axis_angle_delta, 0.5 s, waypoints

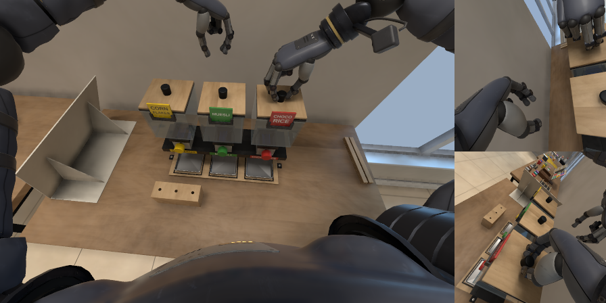R 434 -202 1122, 1 0 -100, 24 97 0, 16, tips 14 31 124, 24 62 125, 6 62 125, -10 43 56, -22 42 51. L 605 -58 1156, -1 -1 -100, -27 96 0, 34, tips 15 -22 125, 24 -72 126, 7 -71 125, -10 -41 66, -22 -40 59. Base. Camera 118 -11 1406, 52 -8 -85, -16 -99 0

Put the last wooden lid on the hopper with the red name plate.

right position: 0.0 0.0 -0.3; gripper: 2.2; thumb: 0.0 -0.4 0.0; index: 0.0 0.4 0.0; middle: 0.0 0.4 0.0; ring: 0.0 0.0 0.0; little: 0.1 -0.1 0.0
left position: 0.0 0.0 0.0; gripper: 3.4; thumb: 0.0 0.0 0.0; index: 0.0 -0.1 0.0; middle: 0.0 0.0 0.0; little: 0.1 0.0 -0.1
base: 0.0 0.0 0.0
